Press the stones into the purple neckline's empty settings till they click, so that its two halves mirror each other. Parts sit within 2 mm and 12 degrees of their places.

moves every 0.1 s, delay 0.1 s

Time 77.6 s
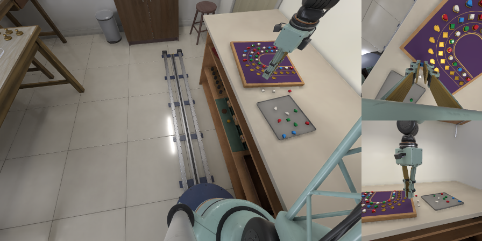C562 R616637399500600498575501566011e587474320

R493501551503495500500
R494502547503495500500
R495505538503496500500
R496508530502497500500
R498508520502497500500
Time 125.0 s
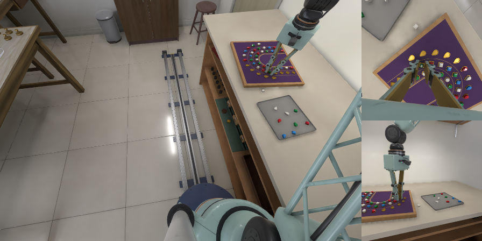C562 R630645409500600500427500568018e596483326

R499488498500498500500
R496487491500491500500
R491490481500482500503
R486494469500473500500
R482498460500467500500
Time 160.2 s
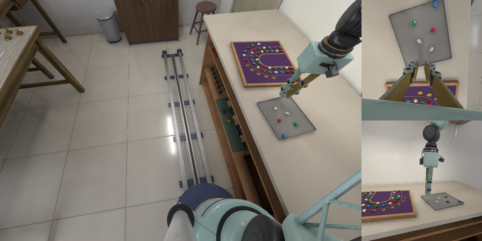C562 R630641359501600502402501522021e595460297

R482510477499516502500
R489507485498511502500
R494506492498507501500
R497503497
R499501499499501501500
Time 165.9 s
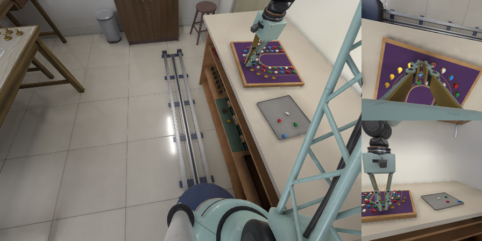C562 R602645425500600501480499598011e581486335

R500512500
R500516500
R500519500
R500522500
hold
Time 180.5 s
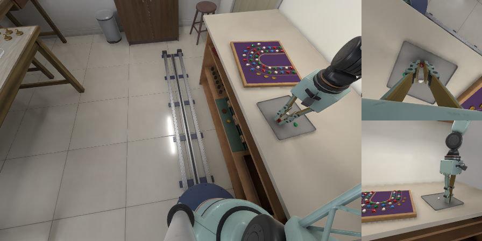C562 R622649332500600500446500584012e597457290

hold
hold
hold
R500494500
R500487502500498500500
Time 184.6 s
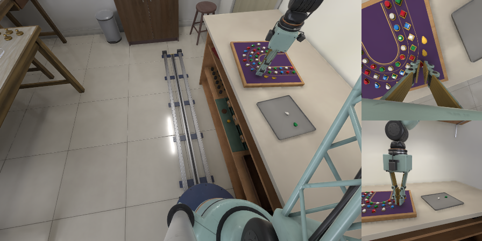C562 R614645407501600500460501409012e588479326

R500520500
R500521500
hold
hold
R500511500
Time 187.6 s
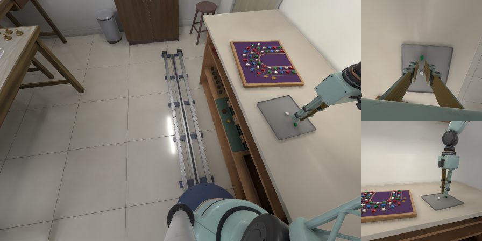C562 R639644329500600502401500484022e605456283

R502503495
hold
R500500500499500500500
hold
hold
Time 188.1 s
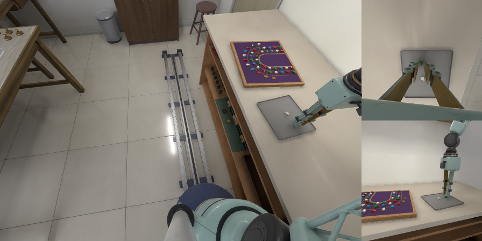C562 R640645327500600500401500488022e605456283

R500505501
R500510501500499500500
R501511501
R500508500
hold
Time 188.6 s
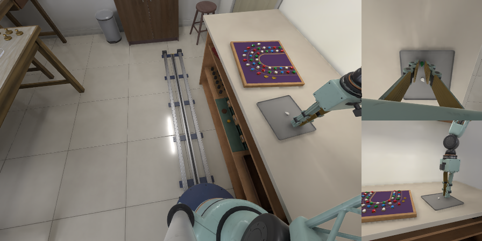C562 R640649327500600500401500487022e607459286

hold
R500500500
R500501500500500500478
hold
hold
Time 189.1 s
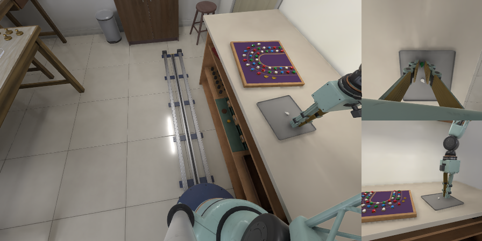C562 R640649327500600500401500487022e607459286

hold
hold
hold
hold
hold
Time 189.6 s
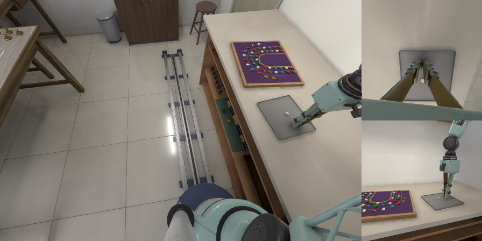C562 R640649327500600500401500487011e607459286

hold
hold
R500493500
R500487502500501500500
R498483509500507500500
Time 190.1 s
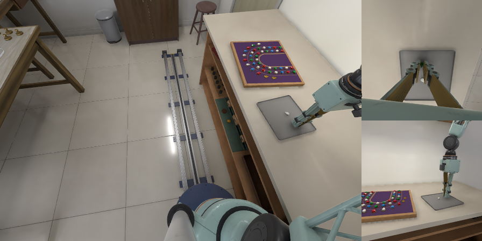C562 R640646328500600501401500489011e606457285

R496484520500515500500
R493484531500522500500
R491486540500527500500
R490489547500529501500
R489492551501530501500
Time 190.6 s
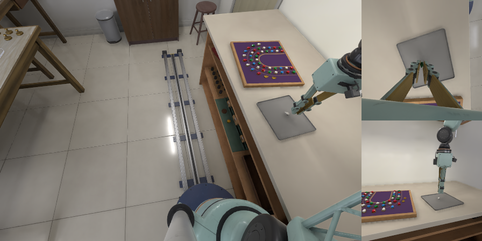C562 R636639344501600499404501529010e599457289

R489496552502529501500
R488499552502529500500
R489500552502530500500
R488501552502530500500
R489501552503529501500
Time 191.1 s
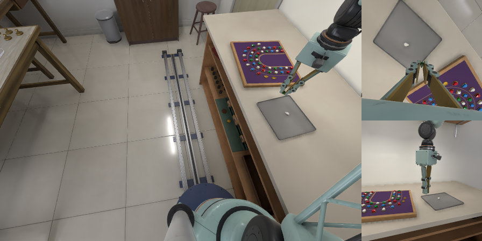C562 R629637375501600498438502578010e595464303

R489501552503529501500
R490500549502530500500
R490502545502529500500
R492505537502526500500
R494508528503521500500
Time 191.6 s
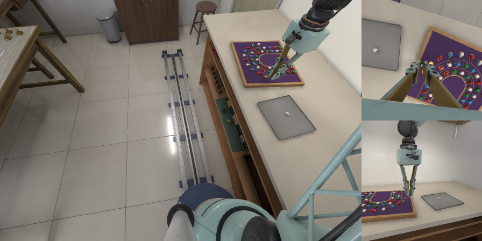C562 R625638396500600498481502598010e592473317

R497508518502515500500
R499506511502509500500
R500504505502504500500
R500504501
hold
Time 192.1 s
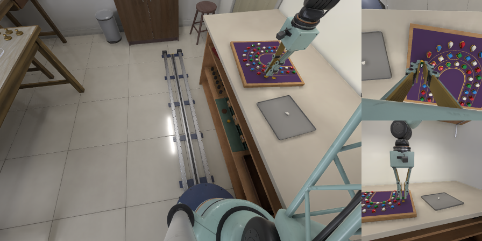C562 R624641402500600501496499600010e592476321

hold
hold
R500504500
R500509500
R500509500
R500506500
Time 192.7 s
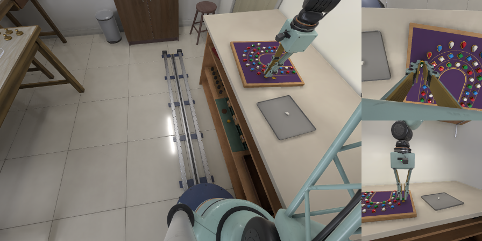C562 R624643402500600500496500600010e593477322

R500503500500500500500
R500504500
R500505500
R500508500
R500511500
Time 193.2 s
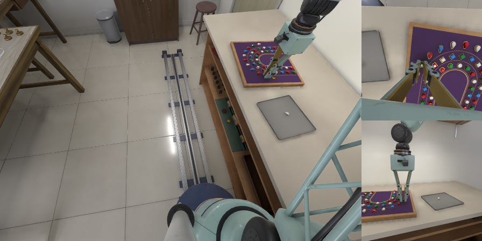C562 R624645402500600500496500600010e593478323

R500515500
R500518500
R500521500
hold
hold
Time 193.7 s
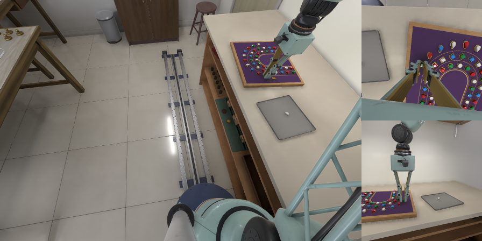C562 R624645402500600501496499600010e594478324

R500510500
R500502500500500500510
R500500500500500500508
hold
hold
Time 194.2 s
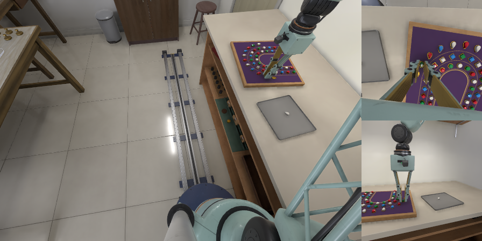C562 R624645402500600500496500600019e593478323

R500498500
R500493500
R500488499500499500500
R501484493500491500500
R503485484500482500503
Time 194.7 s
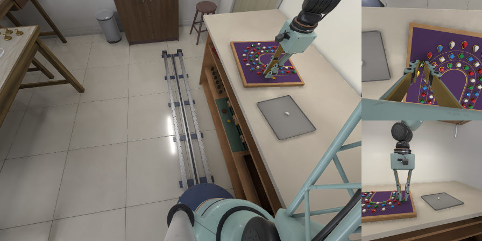C562 R624642401500600501494499600019e592475320

R505490474500474500500
R506496468499469500500
R507500463499466500500
R507500460499465500500
R508500459499465500500
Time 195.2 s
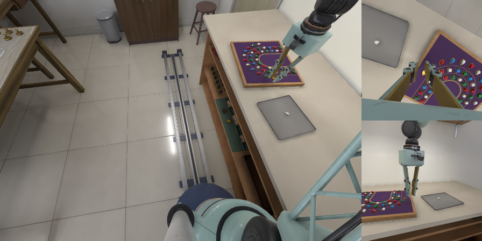C562 R627638384500600501438499579022e594467309

R508500459499466500500
R508501459498466500500
R508500459498465499500
R508503459498465499500
R508505459498465499500
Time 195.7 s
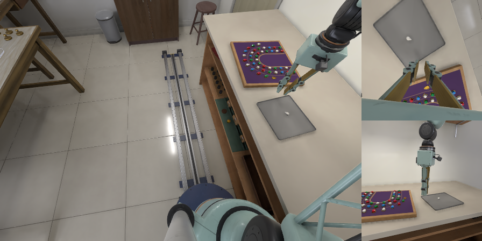C562 R631638364500600502405500532022e596461297

R507508462498466500500
R506510465498466500500
R506511471499470500500
R504510478499475499500
R503507485498482499500
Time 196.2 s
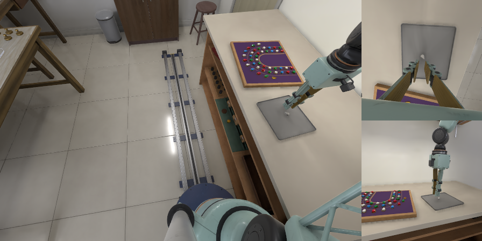C562 R634643346500600502404500473022e601459291

R501505492498489499500
R501503496499495500500
hold
hold
R499500501499500500500
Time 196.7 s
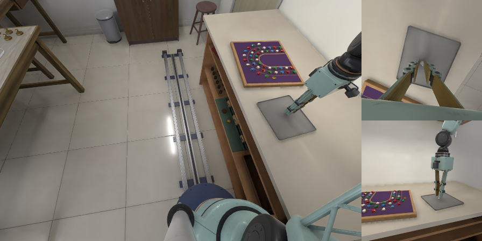C562 R635645342500600501409500459022e601459291

hold
hold
R500505500
R500510500
R500512500
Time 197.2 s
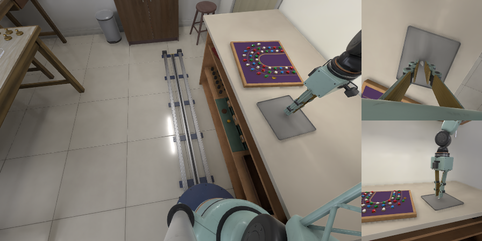C562 R635646343500600500409500459022e602460293

R500509500
hold
R500501500
R500499499500501500478
R500500500
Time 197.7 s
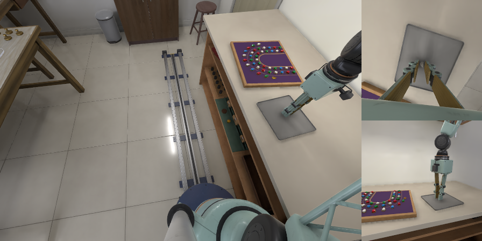C562 R635649343500600500409500459022e603462295

hold
hold
hold
hold
hold
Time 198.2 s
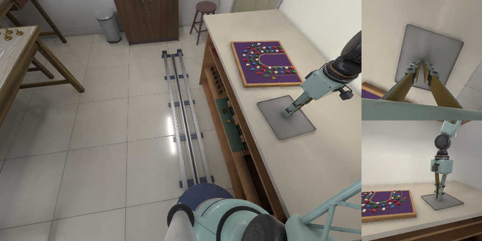C562 R635649343500600500408500460012e603462295

hold
R500494500
R500487501500501500500
R500483505500508500500
R500484511500517500500
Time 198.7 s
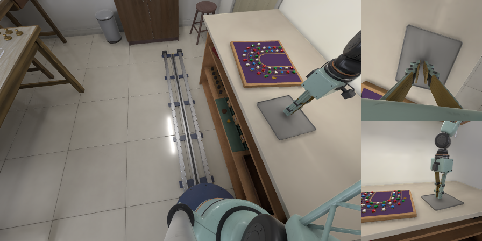C562 R635645343500600500407500464012e601459292

R500484518500525500500
R500485524500531500500
R500489528500533500500
R499492529501533500500
R499496530501533500500
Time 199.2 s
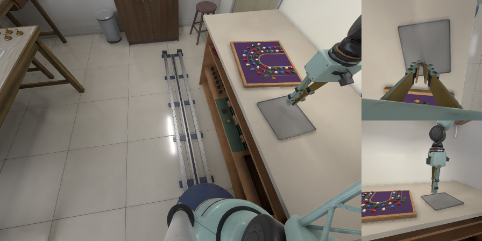C562 R635638356500600499402501519012e598460294

R500498530501534500500
R500501531501534500500
R500500530501533500500
R500500530502533500500
R499500530502534500500
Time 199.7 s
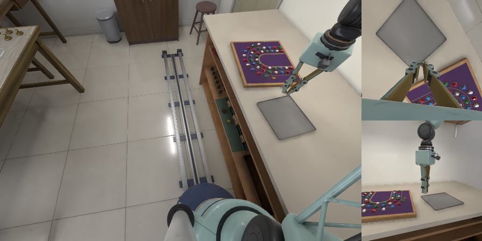C562 R635637372500600499431501573012e598465303

R499501530502534500500
R500500530501534500500
R500501530501533500500
R500500530501533500500
R500500528502534499500
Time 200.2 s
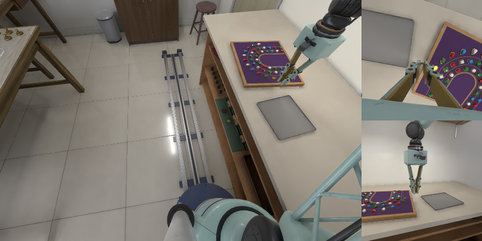C562 R634637388500600499487501599012e598471312

R500501525502533499500
R499503521502529500500
R500507517501524500500
R500508511501517500500
R500505506501511500500
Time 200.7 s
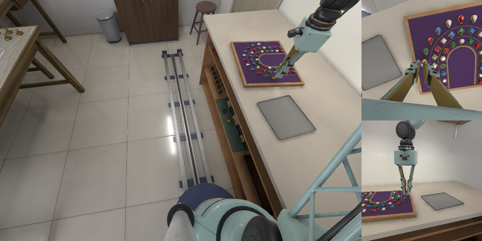C562 R634639398500600499534501594012e598476318

R500504503501505500500
R500504501
hold
hold
hold
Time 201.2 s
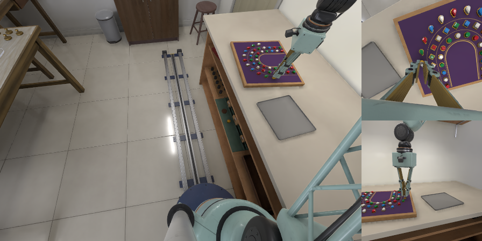C562 R634641399500600500540500592012e598477319

R500504500
R500508500500501500500
R500509500
R500505500
R500503500
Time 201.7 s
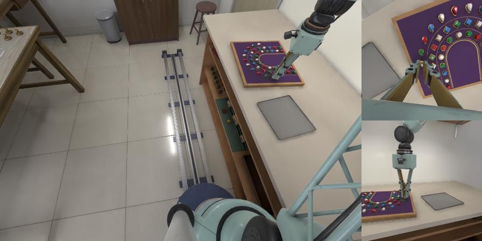C562 R634644399500600500541500591012e599478321

R500503500
R500506500
R500508500
R500511500
R500514500
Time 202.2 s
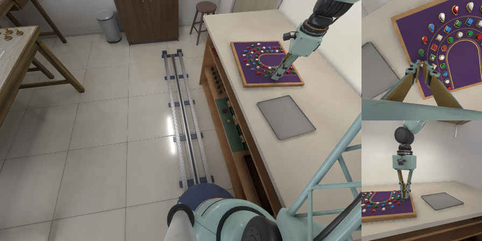C562 R634645399500600501541499591012e599479321

R500517500
R500520500
R500521500
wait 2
R500511500
R500502500500500500510
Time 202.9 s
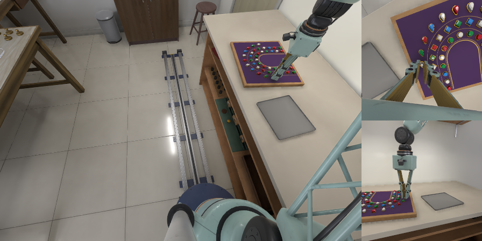C562 R634645399500600500541500591012e599479321

R500500500500500500507
hold
hold
R500498500
R500493500
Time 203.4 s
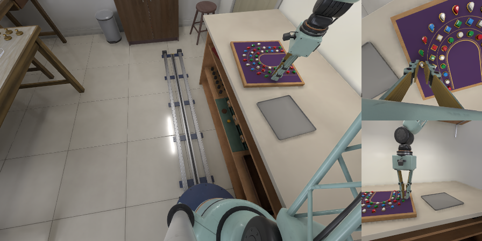C562 R634645399500600500541500591019e599479321

R500488501500499500500
R500484506500495500500
R499482512500489500540
R498477519500483500540
R498472524500480500540
